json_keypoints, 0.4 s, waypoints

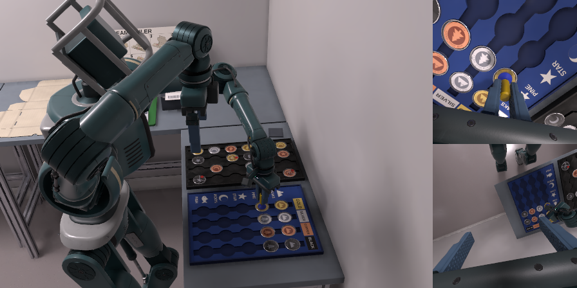R 318 -152 518, 0 0 -100, 0 100 0, 110. L 469 119 51, 1 1 -100, -65 76 0, 15. Base. Camera 437 -905 1059, -9 79 -61, 100 8 -4
{"right": {"points": [317.8, -152.1, 637.7, 317.9, -217.1, 517.7, 317.9, -87.1, 517.7]}, "left": {"points": [468.0, 117.7, 170.5, 457.4, 131.7, 50.6, 479.9, 105.3, 50.5]}, "base": [0.0, 0.0, 0.000]}

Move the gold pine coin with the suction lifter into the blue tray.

{"right": {"points": [317.9, -152.1, 637.6, 317.9, -217.1, 517.6, 317.9, -87.1, 517.6]}, "left": {"points": [463.0, 147.1, 167.7, 460.6, 133.5, 48.1, 473.7, 118.4, 51.3]}}
